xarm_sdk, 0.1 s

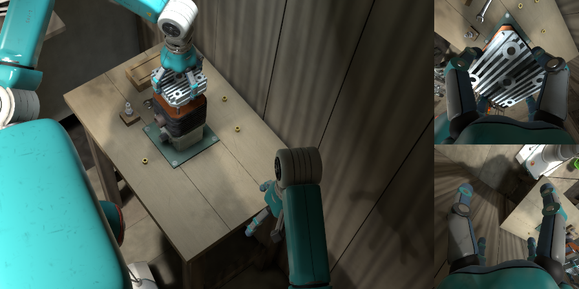R 454 -160 318, 0 0 -100, -1 100 0, 126, tips 0 -73 123, 72 0 123, 0 72 123, -72 0 123. L 426 272 270, -1 0 -100, 98 17 -1, 102, tips 0 58 124, 57 0 123, 0 -57 123, -58 0 123. Base. Camera 94 -497 1399, 26 43 -86, 89 -45 4
right.set_servo_cartesian([454.0, -160.1, 317.9, 180.0, -0.2, -179.7])
right.set_gripper_position(850)
right.move_thumb(0.0, -72.6, 123.2)
right.move_index(72.4, 0.0, 123.3)
right.move_middle(0.0, 72.4, 123.3)
right.move_ring(-72.4, 0.0, 123.3)
left.set_servo_cartesian([425.7, 272.0, 270.3, -179.5, -0.4, 100.0])
left.set_gripper_position(686)
left.move_thumb(0.0, 58.3, 124.1)
left.move_index(57.1, 0.0, 123.3)
left.move_middle(0.0, -56.9, 123.3)
left.move_ring(-57.6, 0.0, 122.9)
base.move(0.0, 0.0, 0.0)

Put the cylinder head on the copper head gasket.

right.set_servo_cartesian([453.7, -160.0, 318.0, 180.0, -0.2, -179.7])
right.move_middle(0.0, 72.3, 123.3)
left.set_servo_cartesian([428.8, 277.0, 260.8, -179.4, -0.3, 100.6])
left.set_gripper_position(583)
left.move_thumb(0.0, 31.2, 123.1)
left.move_index(12.1, 0.0, 115.3)
left.move_middle(0.0, -11.9, 115.3)
left.move_ring(-11.6, 0.0, 114.9)
